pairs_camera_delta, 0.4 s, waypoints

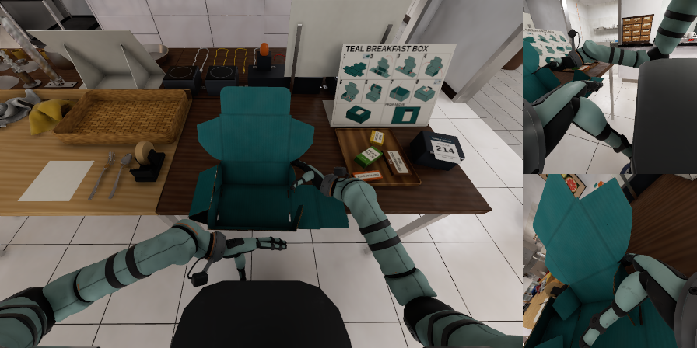R 77 -1 592, -100 6 7, 2 -56 83, 81, tips 13 -31 89, 17 110 90, 3 110 91. L 2 230 469, 51 81 30, -78 58 -23, 81, tips 11 16 101, 21 -112 90, 4 -120 94. Base. Head 0 47. Camera 1350, 0 -57 -82

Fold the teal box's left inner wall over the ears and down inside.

R: position x=+0 y=+0 z=+0 thumb thumb_x=+0 thumb_y=+0 thumb_z=+0 index index_x=+0 index_y=+0 index_z=+0 middle middle_x=+0 middle_y=+0 middle_z=+0 | L: position x=+16 y=-20 z=+13 rotation rx=+0.2 ry=-3.2 rz=-4.6 thumb thumb_x=+0 thumb_y=+0 thumb_z=+0 index index_x=+1 index_y=-2 index_z=-2 | base forward=+0 left=+0 turn_left=+0.0
